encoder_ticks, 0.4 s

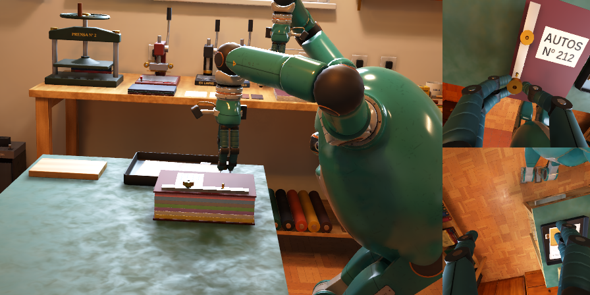R joints 137 89 -54 125 137 -112 -10, 309 -226 280, 0 0 -100, 0 100 0, 126, tips 0 -75 146, 12 74 147, -12 74 147. L joints 95 119 -49 130 117 -91 154, 346 363 143, 1 0 -100, 39 -92 0, 14, tips 0 16 144, 12 -16 146, -12 -15 146. Torso joints 365. Base. Camera 79 1731 538, 19 -95 -25, -98 -21 5
3601,3057,1435,3467,3603,772,1938,126,0,-75,146,12,74,147,-12,74,147,3126,3398,1491,3529,3379,1009,3799,14,0,16,144,12,-16,146,-12,-15,146,365,0,0,2048

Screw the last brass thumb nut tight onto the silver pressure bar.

3601,3057,1435,3467,3603,772,1937,126,0,-75,146,12,74,147,-12,74,147,3113,3396,1485,3536,3368,1026,3853,0,0,-3,135,12,0,139,-12,1,139,365,0,0,2048
